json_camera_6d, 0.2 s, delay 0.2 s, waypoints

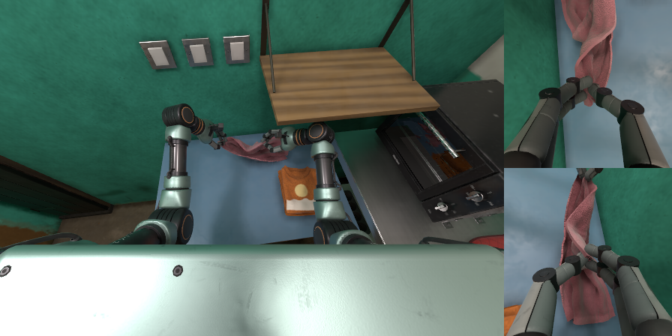R 59 -111 728, -71 0 71, 0 -100 -1, 0, tips 0 -7 146, 12 3 147, -12 2 147. L -126 -117 728, 40 16 90, 0 98 -17, 0, tips 0 9 146, 12 -2 147, -12 -8 147. Base. Head 0 60. Camera 755, 0 -50 -87
{"right": {"position": [0.059, -0.111, 0.728], "rotation": [-0.707, 0.005, -0.707, -0.001, -1.000, -0.006], "gripper": 0.000, "thumb": [0.000, -0.007, 0.146], "index": [0.012, 0.003, 0.147], "middle": [-0.012, 0.002, 0.147]}, "left": {"position": [-0.126, -0.117, 0.728], "rotation": [0.916, -0.073, -0.394, 0.004, 0.985, -0.173], "gripper": 0.000, "thumb": [0.000, 0.009, 0.146], "index": [0.012, -0.002, 0.147], "middle": [-0.012, -0.008, 0.147]}, "base": [0.000, 0.000, 0.000], "head": [-0.001, 1.048]}

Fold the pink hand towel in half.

{"right": {"position": [0.058, -0.111, 0.728], "rotation": [-0.707, 0.004, -0.707, 0.000, -1.000, -0.005], "gripper": 0.000, "thumb": [0.000, 0.018, 0.131], "index": [0.012, -0.016, 0.136], "middle": [-0.012, -0.018, 0.136]}, "left": {"position": [-0.126, -0.117, 0.729], "rotation": [0.916, -0.074, -0.394, 0.003, 0.984, -0.180], "gripper": 0.000, "thumb": [0.000, -0.005, 0.139], "index": [0.012, 0.009, 0.142], "middle": [-0.012, 0.003, 0.142]}, "base": [-0.070, 0.058, 0.108], "head": [-0.003, 1.049]}
